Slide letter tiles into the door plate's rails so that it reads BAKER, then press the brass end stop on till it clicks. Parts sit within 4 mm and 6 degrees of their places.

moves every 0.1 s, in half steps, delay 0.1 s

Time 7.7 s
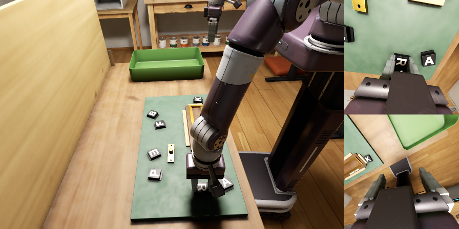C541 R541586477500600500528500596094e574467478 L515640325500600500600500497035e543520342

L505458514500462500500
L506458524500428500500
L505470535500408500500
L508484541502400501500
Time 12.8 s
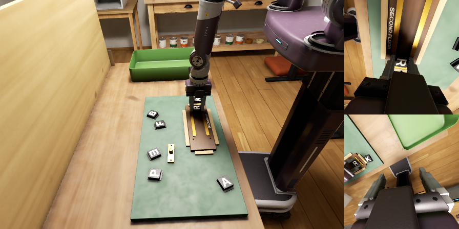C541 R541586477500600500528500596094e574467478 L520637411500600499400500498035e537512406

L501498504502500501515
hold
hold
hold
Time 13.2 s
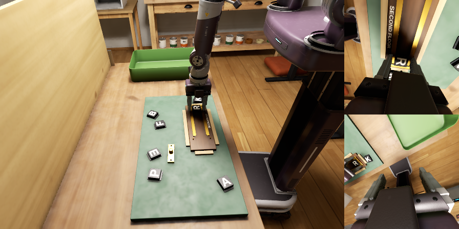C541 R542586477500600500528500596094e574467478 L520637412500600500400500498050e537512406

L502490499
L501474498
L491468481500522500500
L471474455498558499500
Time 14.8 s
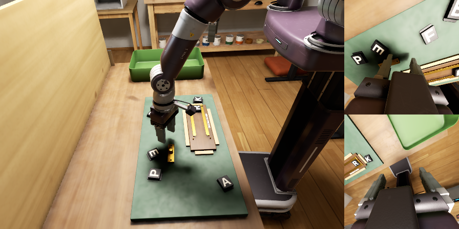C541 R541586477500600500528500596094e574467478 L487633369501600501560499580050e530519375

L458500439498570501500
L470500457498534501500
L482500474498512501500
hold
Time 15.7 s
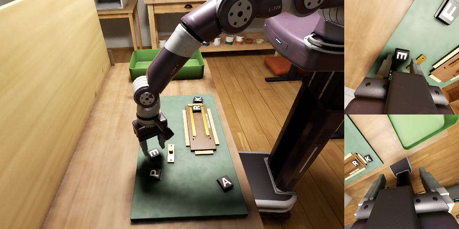C541 R542586477500600500528500596094e574467478 L478634356500600500588500547050e529529367

L501520504500502500500
L500524506
L498520506
L499512504
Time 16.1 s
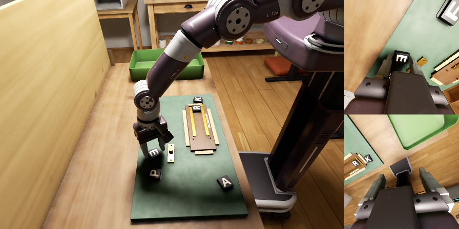C541 R541586477500600500528500596094e574467478 L478638357500600500589500546050e529534368

L502506501502500501474
hold
hold
hold
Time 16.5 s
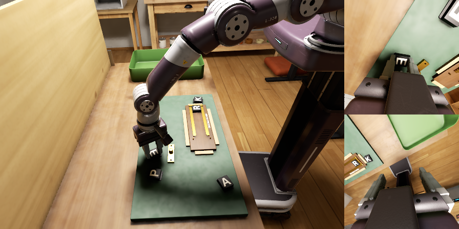C541 R542586477500600500528500596094e574467478 L477640357500600501589500546035e529536368

L501496502
L501482502
L504466501499494502500
L516456502499464502500
L529454506500432500500
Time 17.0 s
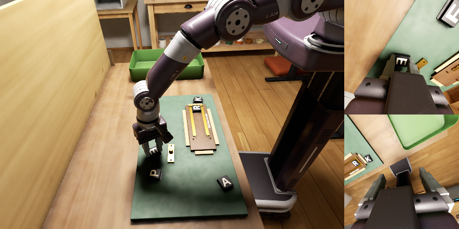C541 R541586477500600500528500596094e574467478 L477636357500600500588500548035e529532368

L545468508501414498500
L555486511502404499500
L559494512502400499500
L560496510502400499500
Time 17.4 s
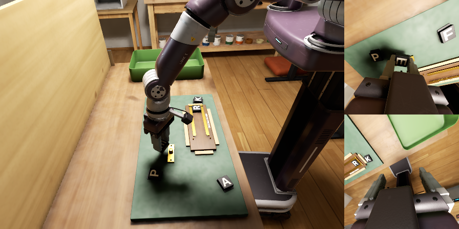C541 R542586477500600500528500596094e574467478 L486630358499600500543500590035e531519368

L560498510500400500500
L560498510500400500500
L559498512502400501500
L561498510502400499500
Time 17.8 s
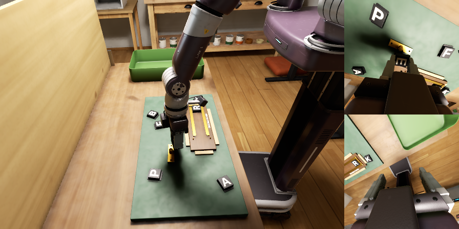C541 R541586477500600500528500596094e574467478 L499630360499600500468500595035e534511368

L560498510502400499500
L560500510502398501500
L557500511500402500500
L555502511500410500500
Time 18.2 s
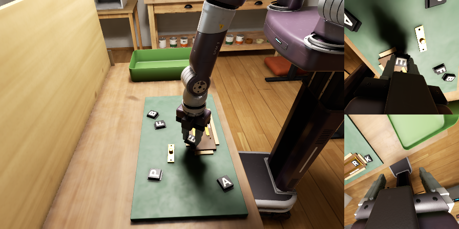C541 R542586477500600500528500596094e574467478 L512630362500600500411500545035e537507368

L539512508500440500500
L522522504500470500500
L510516503
L504504501500498500500
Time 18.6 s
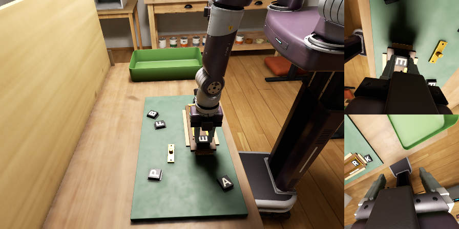C541 R542586477500600500528500596094e574467478 L521633364500600500400500499035e538507368

hold
hold
hold
hold
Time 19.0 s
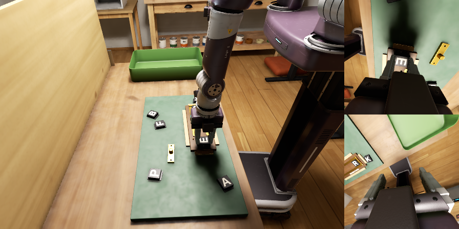C541 R541586477500600500528500596094e574467478 L521633364500600500400500498035e538508368

hold
L501512504
L500522506
L501514513
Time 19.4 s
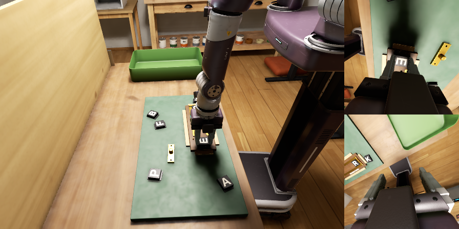C541 R542586477500600500528500596094e574467478 L521635364500600500400500498035e537509368

L503504521
L502502530
L500502539
L499502551502500501500
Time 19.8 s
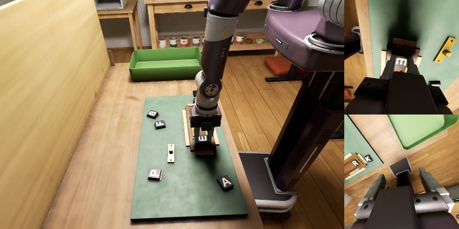C541 R542586477500600500528500596094e574467478 L521636369500600500400500498035e536511371

L501502565
L501500581
L499500595
L499500597
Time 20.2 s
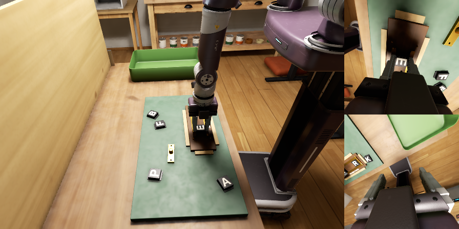C541 R541586477500600500528500596094e574467478 L521637382500600500400500498035e535510382

L498498591
L498498568
L501498544
L502498523
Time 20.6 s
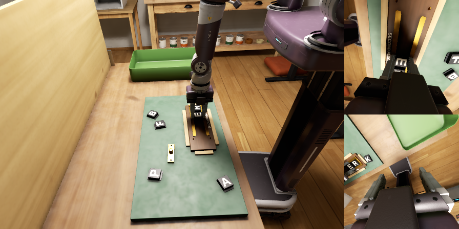C541 R541586477500600500528500596094e574467478 L520637401500600500400500498035e536511397

L501498511
L501498504
hold
hold
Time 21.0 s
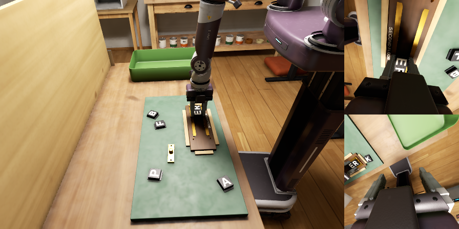C541 R541586477500600500528500596094e574467478 L520637403500600500400500498035e536511400

L501498504500500500515
hold
hold
hold
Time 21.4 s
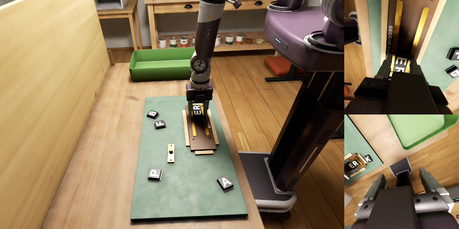C541 R542586477500600500528500596094e574467478 L520637404500600500400500498050e536511400

L502494499
L502480501
L503468511502502501500
L508474548500510500500
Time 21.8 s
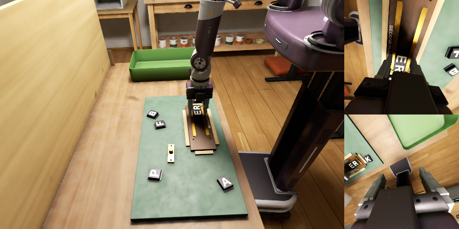C541 R541586477500600500528500596094e574467478 L520634404500600500400500498050e537509400

L511488584500516500500
L514500603500518500500
L514508603500518500500
L512508578502514501500
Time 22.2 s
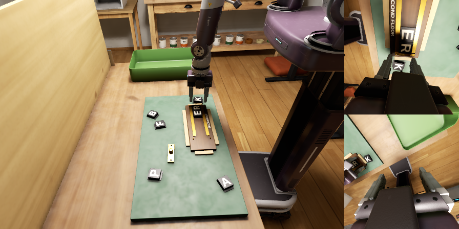C541 R542586477500600500528500596094e574467478 L522632422500600499400500510050e541507412

L510504548
R503498497 L506502524
hold
hold
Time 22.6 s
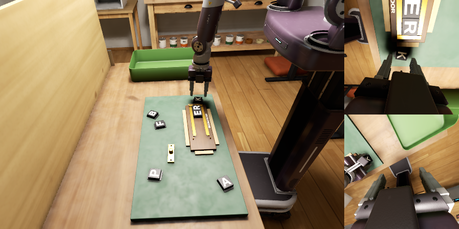C541 R542586477500600500528500596094e574467478 L524633432500600500401500514050e544509420

L501498498500500500500
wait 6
L502498499
hold
hold
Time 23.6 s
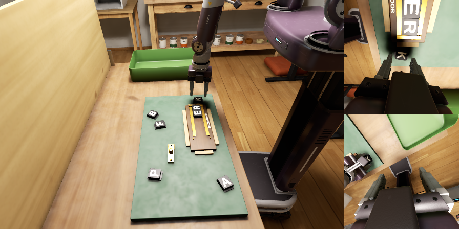C541 R542586477500600500528500596094e574467478 L524633431500600500401500514050e544509420

L502510492
L501520488
L502524492500498500500
L501524496
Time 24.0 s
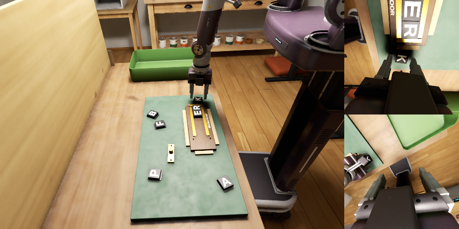C541 R542586477500600500528500596094e574467478 L524636430500600500401500514050e543512419

L502516499
L502506501
hold
hold
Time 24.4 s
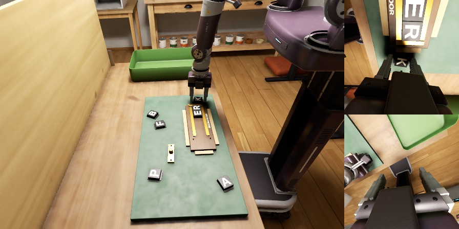C541 R542586477500600500528500596094e574467478 L524640430500600500401500513050e542515420

L501498498500500500474
hold
hold
hold
L502496499
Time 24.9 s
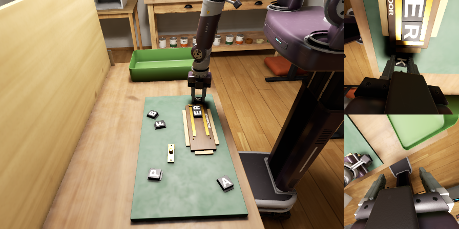C541 R542586477500600500528500596094e574467478 L524640430500600500401500513035e542515420

L502482499
L502468494
L502456469500498500500
L501452442500496500500
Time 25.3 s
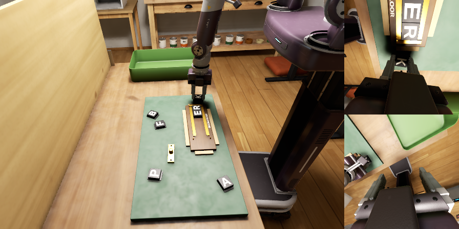C541 R542586477500600500528500596094e574467478 L524635429500600500401500513035e543512419

L500468417500494500500
L498490400498494499500
L497498394498492499500
L498500392498492499500
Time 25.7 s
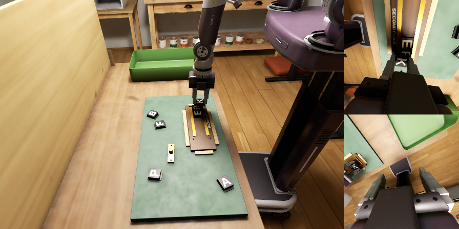C541 R542586477500600500528500596094e574467478 L523629410500600500400500509035e541504407

L500500392498492499500
L500498392499494502500
L500498392499494502500
L500500392498492499500
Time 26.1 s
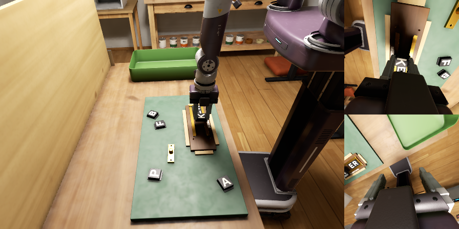C541 R542586477500600500528500596094e574467478 L522629387500600501400500503035e538504388

L499502396498492499500
L499504404498494499500
L501514436
L501522471
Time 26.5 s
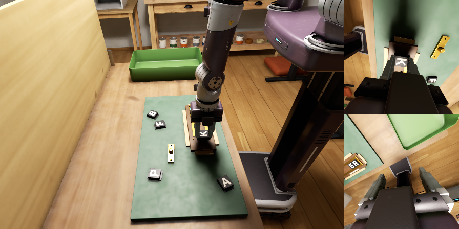C541 R542586477500600500528500596094e574467478 L521630366500600501400500498035e539505371

L500516492
hold
hold
hold
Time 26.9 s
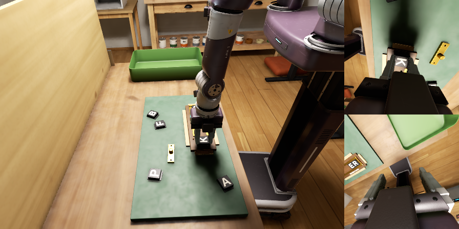C541 R541586477500600500528500596094e574467478 L521633364500600500400500498035e538508368

hold
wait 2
L501498502
hold
hold
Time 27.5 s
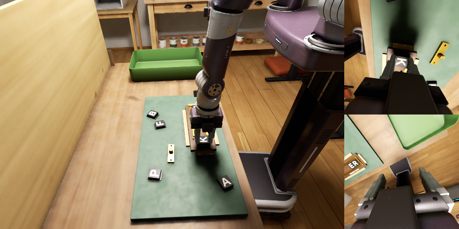C541 R542586477500600500528500596094e574467478 L521633364500600500400500498035e538508368

hold
L501512502
L500522506
L500516515
L502504523
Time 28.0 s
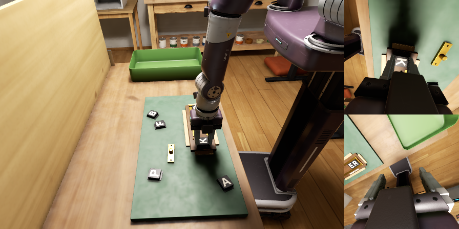C541 R542586477500600500528500596094e574467478 L521636365500600500400500498035e537511368

L502502532
L499502541
L500502556
L499500572
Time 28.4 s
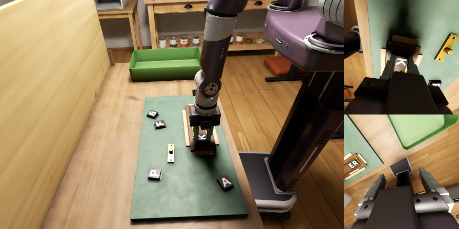C541 R542586477500600500528500596094e574467478 L521637371500600500400500498035e536511373

L499500587
L500498591
L501498573
L500498548
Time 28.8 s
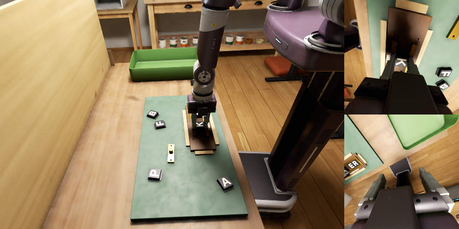C541 R541586477500600500528500596094e574467478 L520637388500600499400500498035e535511388

L501498525
L501498511
hold
L500498506
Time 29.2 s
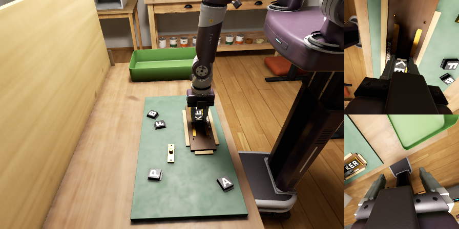C541 R542586477500600500528500596094e574467478 L520637394500600499400500498035e536511393

hold
hold
L500498506502500501515
hold
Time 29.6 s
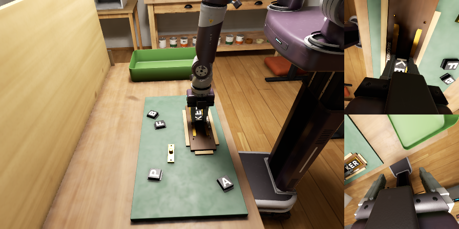C541 R542586477500600500528500596094e574467478 L520637394500600499400500498035e536511393

hold
hold
hold
hold
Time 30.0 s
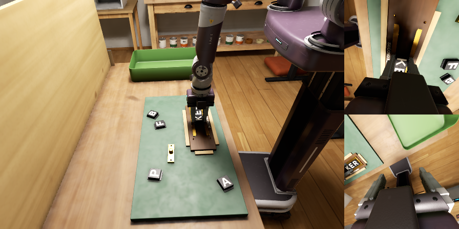C541 R542586476500600500528500596094e574467478 L520637394500600500400500498035e536511393

L501496502
L502482499
L504470493499502502500
L510472463500516500500
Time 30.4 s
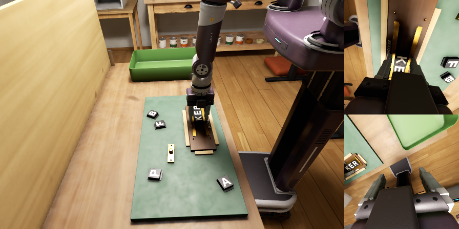C541 R542586477500600500528500596094e574467478 L520635396500600500400500498050e536510393

L517478430500534500500
L520490410500546500500
L523500400498554499500
L523504399498556499500
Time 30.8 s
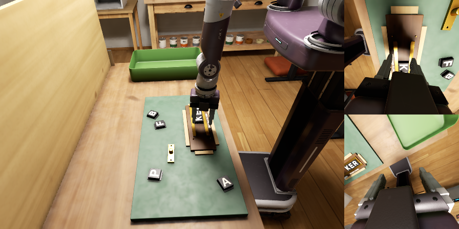C541 R542586477500600500528500596094e574467478 L523631382500600500402500521050e538505382

L525504399498556499500
L523502399498558499500
L523502399498558499500
L522502396500556500500e528508418
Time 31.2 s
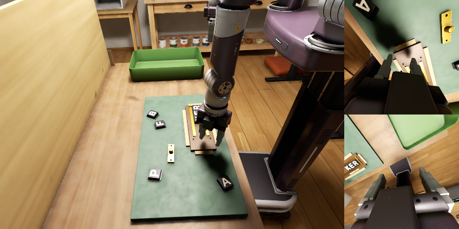C541 R542586477500600500528500596094e574467478 L527632360500600500420500560050e539505364

Re502504499 L521504398500554500500e537512425
L522502402498550499500
L524502409498544499500
L518502432498526499500
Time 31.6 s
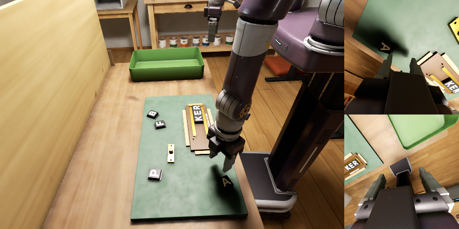C541 R542586477500600500528500596094e574467478 L531633338500600501450499587050e546507347

L511500458
L508500479498502499500
L503498495
hold
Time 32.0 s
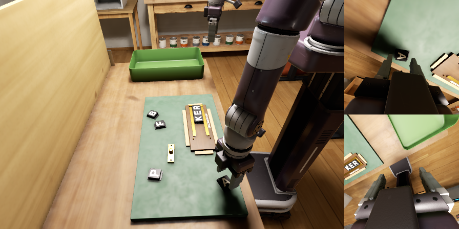C541 R542586477500600500528500596094e574467478 L533634328500600501461499592050e550509340

hold
hold
L499510502
L499520502
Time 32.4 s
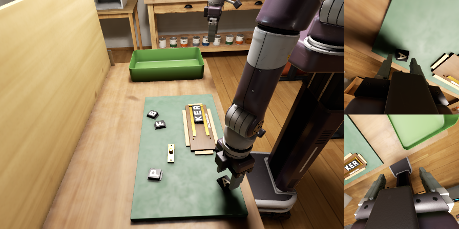C541 R542586477500600500528500596094e574467478 L533633328500600500461500592050e550509340

L499524502
L499522502
L499512502
L499504502498500499474
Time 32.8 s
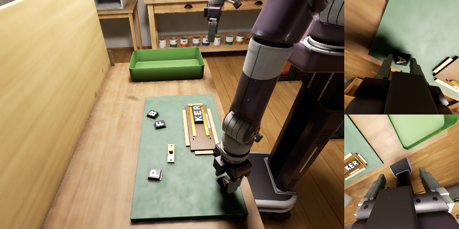C541 R542586477500600500528500596094e574467478 L533639328500600500461500592050e548514339

L501500502
hold
hold
L502496501
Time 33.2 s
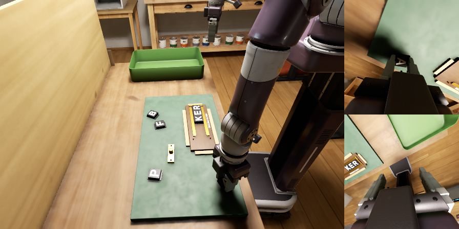C541 R542586477500600500528500596094e574467478 L532639328500600500461500592035e548515340

L502484501
L501470504500496500500
L496456524502474501500
L488450544502450501500
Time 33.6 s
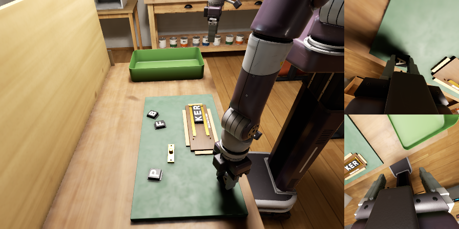C541 R542586477500600500528500596094e574467478 L532635328500600500457500590035e548512340

L479466569500432500500
L472486588500422500500
L468496595501418502500
L470500597503416503500
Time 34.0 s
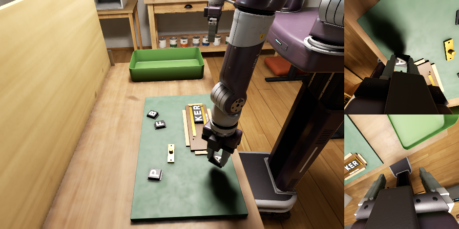C541 R542586477500600500528500596094e574467478 L527629344501600499417501556035e545505351

L473502594503418503500
L476504583502428501500
L483514555502454501500
L493522525502482501500
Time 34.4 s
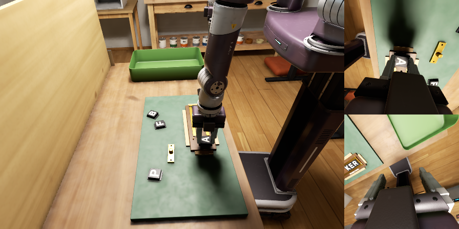C541 R542586477500600500528500596094e574467478 L521631363500600499400500503035e539505366

L498514508
L499502502499498502500
hold
hold
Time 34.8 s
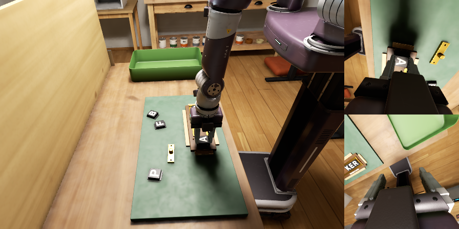C541 R541586477500600500528500596094e574467478 L521633364500600500400500498035e537508368

hold
hold
hold
L502512501
L501524502
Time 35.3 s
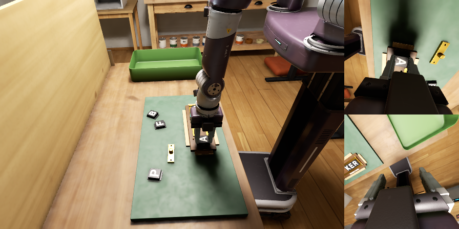C541 R542586477500600500528500596094e574467478 L521633364500600500400500498035e537508368

L501516511
L503504521
L503502534
L502502546
